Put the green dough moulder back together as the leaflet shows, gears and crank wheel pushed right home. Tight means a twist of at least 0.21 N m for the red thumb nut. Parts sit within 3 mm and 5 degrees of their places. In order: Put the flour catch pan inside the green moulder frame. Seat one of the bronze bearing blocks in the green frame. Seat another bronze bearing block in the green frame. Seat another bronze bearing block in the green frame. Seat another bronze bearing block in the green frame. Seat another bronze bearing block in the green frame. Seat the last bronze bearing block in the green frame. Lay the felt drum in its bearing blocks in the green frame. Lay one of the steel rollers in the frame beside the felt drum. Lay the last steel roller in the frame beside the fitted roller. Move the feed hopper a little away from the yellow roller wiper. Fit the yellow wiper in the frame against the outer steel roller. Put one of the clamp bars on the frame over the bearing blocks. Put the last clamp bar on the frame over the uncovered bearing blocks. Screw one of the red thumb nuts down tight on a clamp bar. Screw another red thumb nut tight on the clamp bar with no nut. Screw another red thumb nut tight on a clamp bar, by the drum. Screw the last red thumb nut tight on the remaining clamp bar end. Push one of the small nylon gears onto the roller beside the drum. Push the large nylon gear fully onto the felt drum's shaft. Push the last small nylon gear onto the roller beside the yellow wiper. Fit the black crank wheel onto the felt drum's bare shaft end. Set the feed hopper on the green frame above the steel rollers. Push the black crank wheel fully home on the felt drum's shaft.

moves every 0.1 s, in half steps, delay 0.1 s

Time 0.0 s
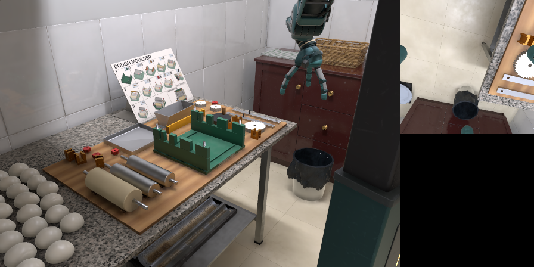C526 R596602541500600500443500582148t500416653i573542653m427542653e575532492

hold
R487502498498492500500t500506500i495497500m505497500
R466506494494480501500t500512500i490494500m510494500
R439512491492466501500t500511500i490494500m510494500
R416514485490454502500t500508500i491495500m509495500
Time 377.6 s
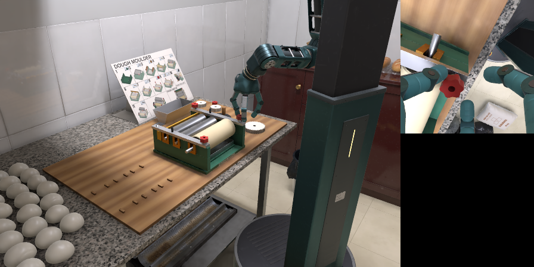C526 R541623536500600500571500430047t500467653i527516653m473516652e613567552

R443498511t500500501
R435502488t500499501m508495499
R451504467500500500500m509495498
R485500452500498500500m503498500
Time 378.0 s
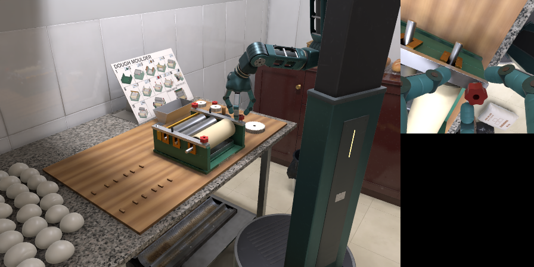C526 R532623539500600500572500431048t500469653i528516652m470517653e608569546

R518498446
R540498452498498502500i493496499m499501500
R552500476i491495499
R551502511500498500500i496498500
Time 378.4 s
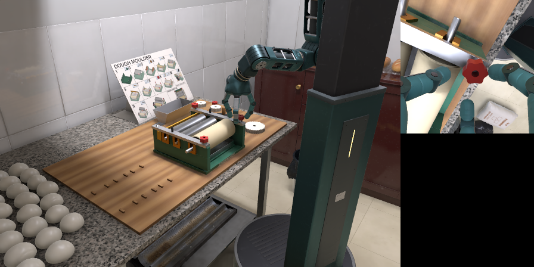C526 R534623530500600500573500432048t500469653i530517653m473516653e604569549

R539502544500498498500i499500500
R524504563499498496500t500506498
R499500559t500508498i501501500
R469498539t500503499
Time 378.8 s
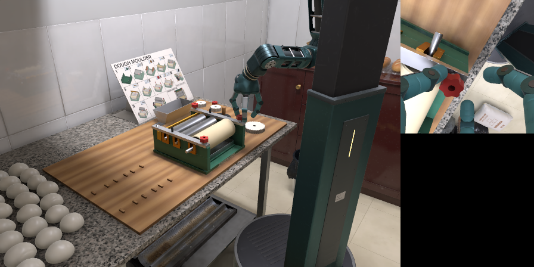C526 R541623537500600500575500434046t500468653i527515652m472516652e615566551

R445500512502498500500t500499500
R434500486t500499500m507496499
R449502465m509495498
R483502452500498500500m504497499
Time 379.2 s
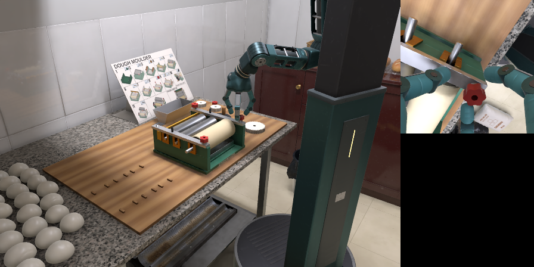C526 R533623538500600500576500435049t500468652i527516653m470518653e608568546

R519500448m501499500
R542498453i493496499
R552500476498498502500i491495498m499501500
R549502509i496498499
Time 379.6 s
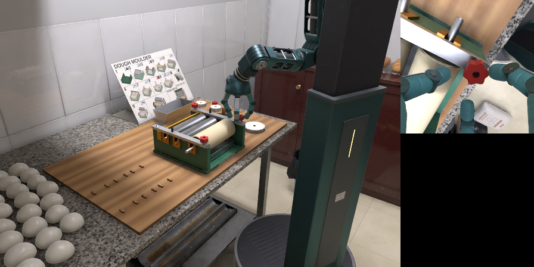C526 R534623530500600500576500435048t500468652i530517653m473516652e605569549

R538502542i499500500
R524504561499500496500i501501500
R499502561500498498500t500508498
R469498539t500503499
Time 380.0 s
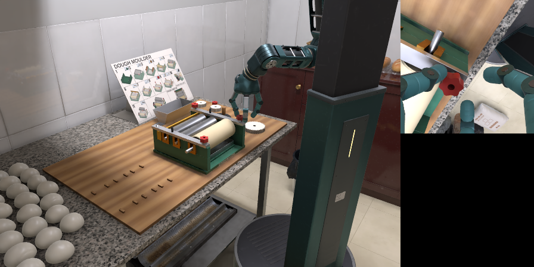C526 R541623536500600500577500437048t500466653i527515652m472516652e615566552

R445500512
R436500486502498502500t500499500m507496499
R449502465t500499501m509495499
R481500453500498500500
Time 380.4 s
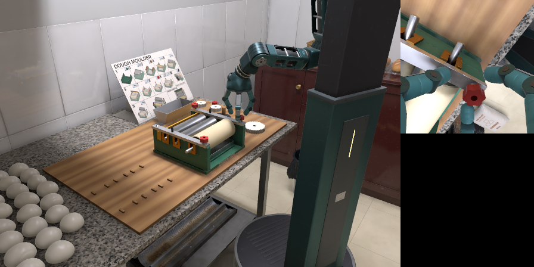C526 R533623539500600500579500438049t500469652i527516652m469518653e609568547

R517498448m501500500
R544498453i494496499
R554500475498498502500i491495499
R551502509
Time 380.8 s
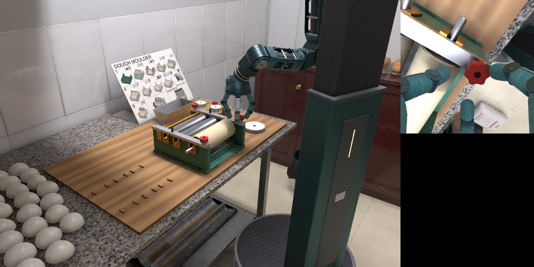C526 R534623530500600500579500439049t500468653i531518653m473515652e606569549

R536502540500498498500i499499500
R522504563
R499502561500500498500t500508498i501501500
R469498539
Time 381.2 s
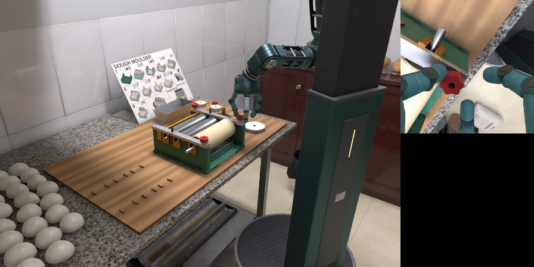C526 R541623535500600500581500441047t500466653i526515652m473516652e615566552

R445500512500498500500t500501500
R436500486502498502500t500499500
R447502465502498500500m509495498
R481500453m505497499
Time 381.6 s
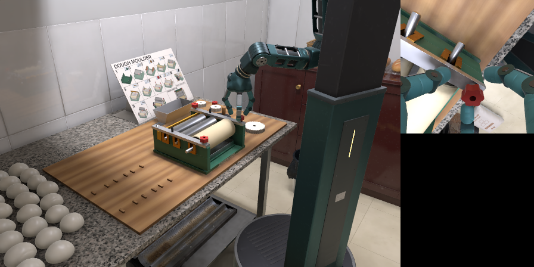C526 R531623537500600500582500442048t500468652i527516652m471517653e607569547

R517498450m501499500
R544498453498498502500
R556500475i491495498m499501500
R551502509500498500500i495497499
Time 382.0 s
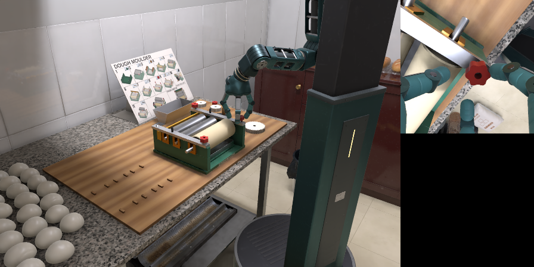C526 R536623529500600501583500444048t500468652i529517653m473515652e609568551

R536502540i499499500
R520504561499500496500t500505499
R498502564500500498500t500508499
R479498526
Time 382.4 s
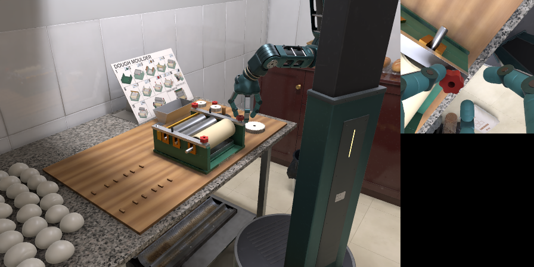C526 R541624537501600500583499445047t500467653i527515652m472516652e617566550

R471500477t500501500
R471500463t500499500
R482500479
hold
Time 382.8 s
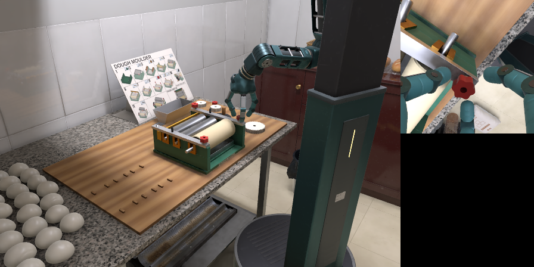C526 R536623535500600500584500445046t500469652i527515652m472516652e612567550

hold
hold
hold
hold
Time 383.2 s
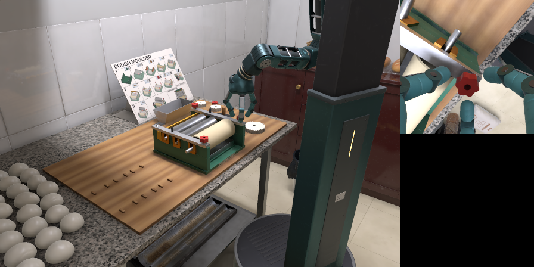C526 R536623535500600500583500445047t500468652i527515652m472516652e611567550

R498502498
hold
R502500502
hold
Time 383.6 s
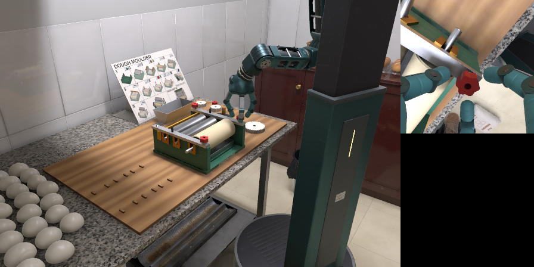C526 R536624534500600500583500445047t500468652i527515652m472516652e612567550

hold
R481500497500498500500
R468500494
R479500475500498500500
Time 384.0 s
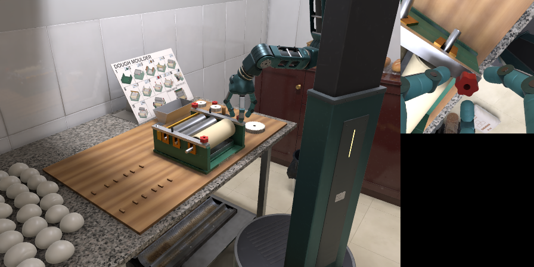C526 R535624534500600500584500445047t500468652i527515652m472516652e611568549

R505500460
R533500469498498500500
R550500495498498500500i495497499
R548502526500498500500i498499499
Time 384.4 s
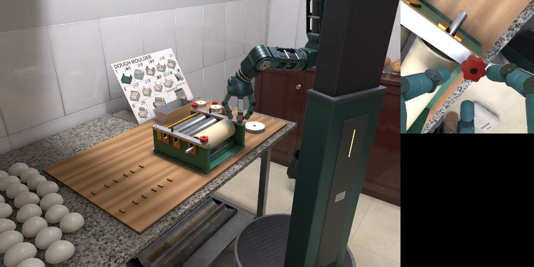C526 R535623529500600500584500446048t500468652i529517653m472516652e608568550

R531500547500498500500
R514502561t500506499i501500500
R486502554500500498500t500508498
R457500529500498500500t500503499
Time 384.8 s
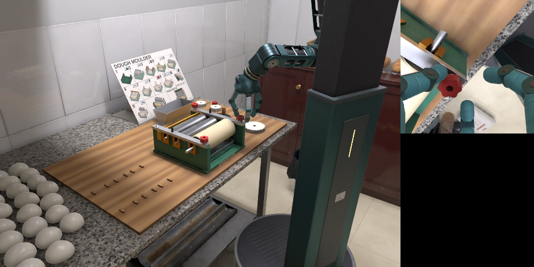C526 R541624537500600500585500448048t500466653i527515652m472516652e618565552

R442500503
R441500477502498502500t500499500m506497499
R461502456m508495498
R496500448m504498499
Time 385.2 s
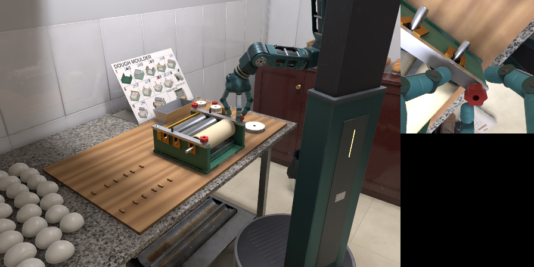C526 R532624538500600500586500449048t500469652i527516652m470517653e610568546

R527498450498498500500m501500500
R548498464i493496499
R555500490i492495498
R547502522500500500500i496498499
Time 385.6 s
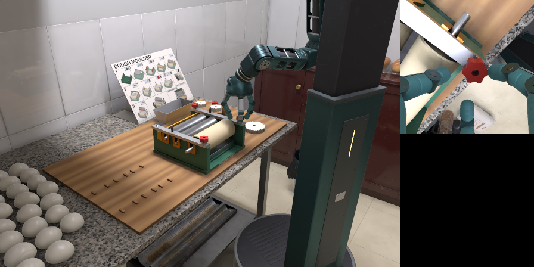C526 R535624529500600500587500450048t500468652i530517653m473516652e609568551

R529502547500498500500t500501500i499500500
R512504563t500506499
R488502557500500498500t500508499
R459498530500498500500i501500500
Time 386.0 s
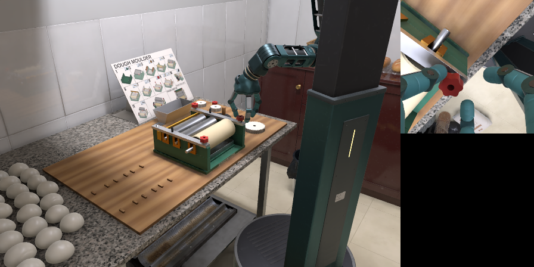C526 R541624536500600500587500451047t500466653i527515652m473516652e618565552

R443498501t500501500
R438500475t500499500
R457502457502500500500m508496498
R493502451500498500500m504498499
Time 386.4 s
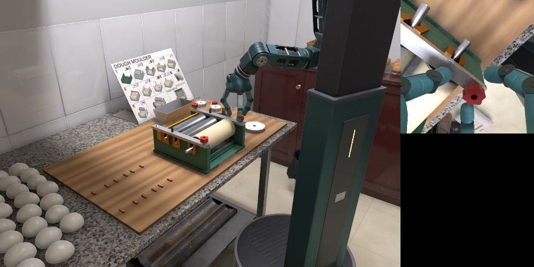C526 R531624536500600500588500452047t500469652i527516652m471517653e608568547

R528500452m501500500
R552498462i493496499
R557500487500498500500i491495498
R547502522i496498499
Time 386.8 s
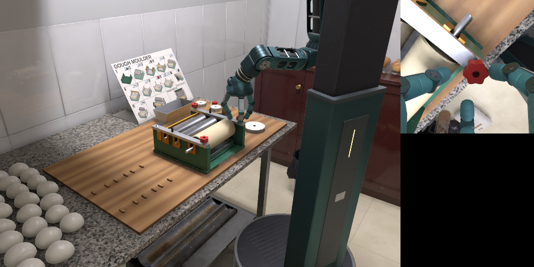C526 R535624529500600500588500453048t500468652i530517653m473516652e609568551

R529502547i499500500
R510504563500500498500
R486502558t500508498
R461498532t500504499i501500500
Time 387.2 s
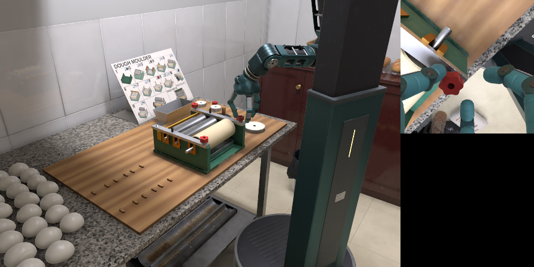C526 R540624536500600500589500455048t500465653i527515652m473516652e619565552

R445498502502498500500t500501500
R438498473t500499500
R449500455m508495498
R489502451500500500500m504498499
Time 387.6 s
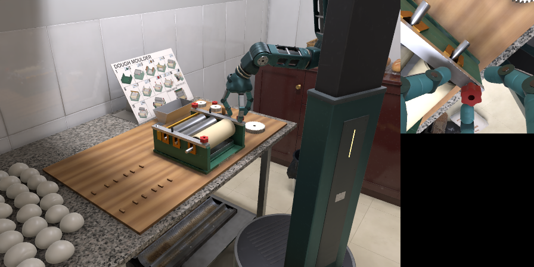C526 R533624538500600500590500456048t500469652i527516652m470518653e611568546

R526500454m501500500
R554500463496498503500i494496499
R562498482i490494498
R548500519i496498499
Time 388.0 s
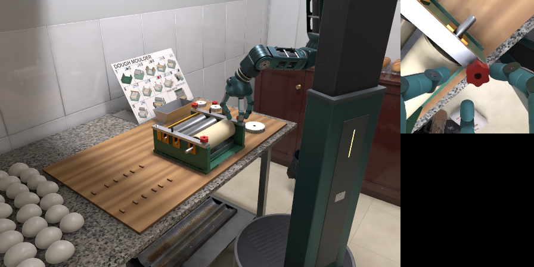C526 R535624530500600500590500457049t500468652i531518653m473516652e610568551

R527502546500500498500t500501500
R508504564501500496500t500506499i501500500
R492504563501500496500t500509498
R475498519t500504499
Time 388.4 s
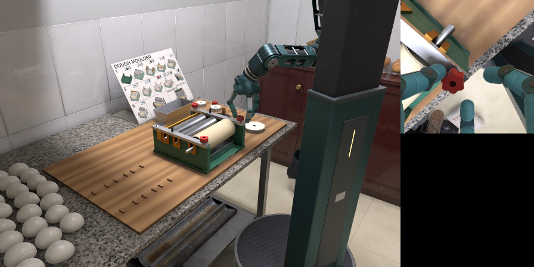C526 R540624536500600500591500459048t500466653i527516652m473516652e619565552

R472498479t500500501
R478500468t500499501
R490502478
hold
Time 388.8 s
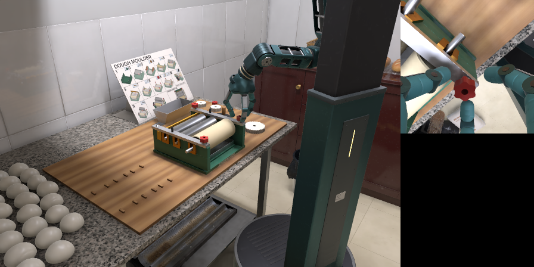C526 R536624536500600500591500459047t500469653i527516652m472516652e614567549

hold
R506498501
hold
Rt500503500i498499501m502499500
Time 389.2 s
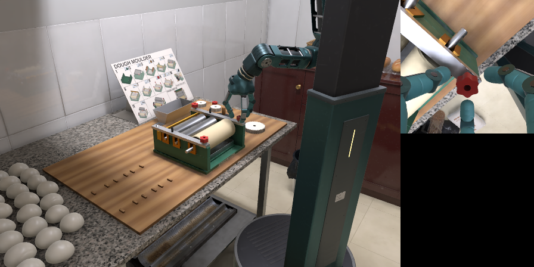C526 R536624535500600500591500458046t500468653i527516652m472516652e614567550

R498502498500496500500t500506500i497498501m504498500
R498502500500494500500i496498500m504498500
Rt500506500i495497500m504498500
Rt500506500i495497500m504498500
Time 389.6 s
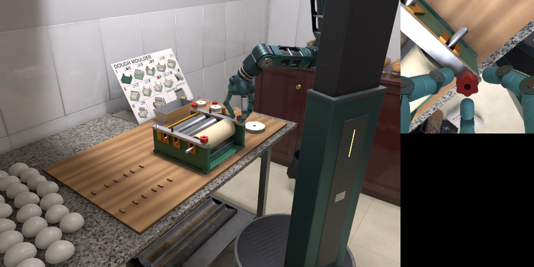C526 R536624534501600500592500461038t500474653i524514653m476514652e614567550

Rt500506500i495497500m504498500
Rt500501500i495497500m504497500
Rt500500499i495497500m504497500
R502500500500502500500i499499500m504497500
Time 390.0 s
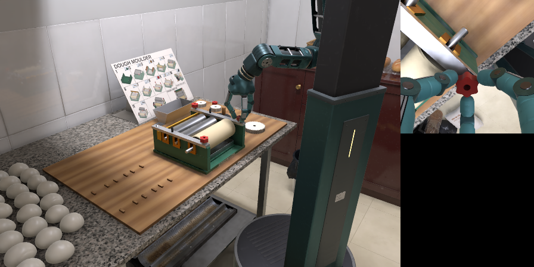C526 R536624535500600500592500461028t500478653i519511653m480511653e614567549

R500500500500516500500t500508497i492496496m506496497
R500500500500532500500t500519492i479488488m519489489
R500500500500544500500t500523489i474485483m525486484
R500500500500552500500
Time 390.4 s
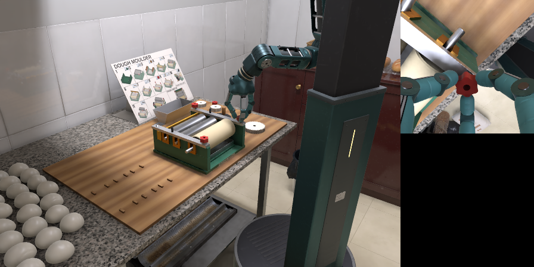C526 R536624535500600500585500447023t500480652i516509652m482510652e612567550

R500498498500556500500t500520490i477486485
R500498498500556500500t500521489i474485482m526485482
R500498500500554500500t500524487i471483479m528483480
R500498500502554500500t500526485i468481476m531482477
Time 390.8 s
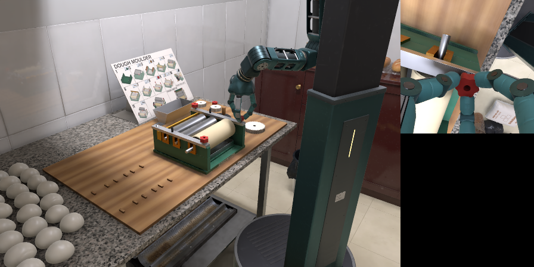C526 R536624535500600500557500418020t500481652i516509652m484509651e605569548

R500498498502550498500
R500498498500542498500i469482476m531482476
R500498500500526500500
R500498500500512500500
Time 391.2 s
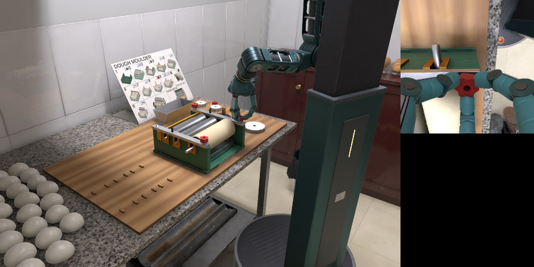C526 R536624535500600500531500405019t500482652i515509651m484509651e601570546

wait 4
R500496500
hold
hold
Rt500514493i483490490m517490490
Rt500499500i499500500m501500500
Ri501500500m499500500
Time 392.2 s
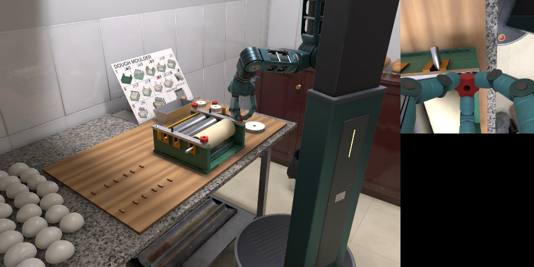C526 R536624535500600500527500404020t500481652i516509652m484509651e600570546

Rt500499500i501501500m499501500
Rt500499499i501501499m499501499
Rt500498499i501501499m498501499
Rt500491500i508505500m493504500
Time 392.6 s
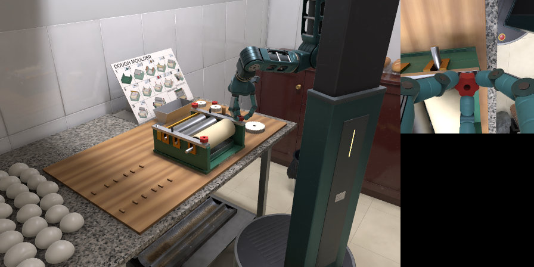C526 R536624535500600500526500403025t500479652i518510652m481511651e600570545

Rm493504501
Rt500494501
hold
R500492502
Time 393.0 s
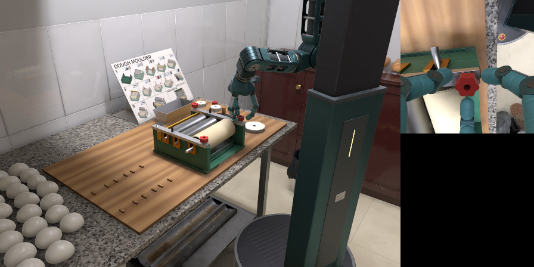C526 R536624535500600500526500403042t500470652i525515652m475514652e600570545

R498480509
R494472523502504498500
R488472543504508497500
R480478565505512495500
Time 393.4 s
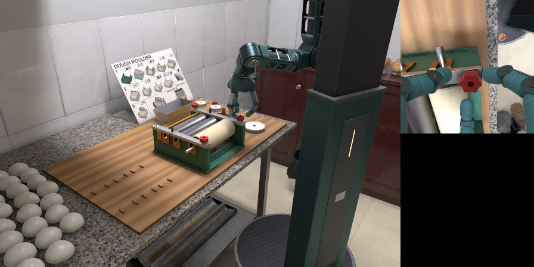C526 R535620538501600501524500403043t500470652i526515652m475515652e599570544

R474488586505514495500
R472496599507514495500
R473500605507514495500
R473502605505514495500
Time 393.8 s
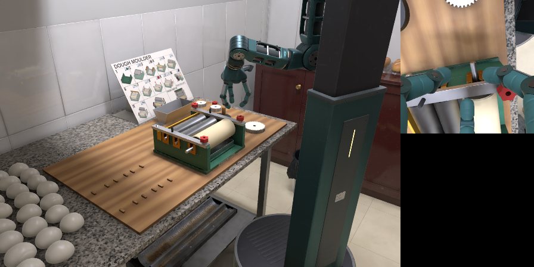C526 R531617554505600503516502401043t500470652i526515652m475515652e595570542

R475502606505514495500
R477502606506514497500
R478500608504514497500
R480500608502512498500
